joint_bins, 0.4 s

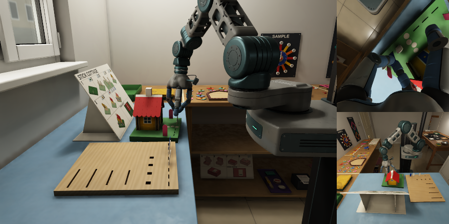R joints -30 95 40 94 -11 50 -55, 417 -265 82, 8 12 -99, 100 -4 8, 0, tips 0 -7 156, 98 0 155, 0 8 157, -98 0 155. Torso joints 582. Base. Camera 376 774 382, 8 -95 -29, -100 -8 -1

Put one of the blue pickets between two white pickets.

128 127 132 129 129 123 127 0 128 128 128 128 128 128 128 128 128 128 128 128 128 128 128 128
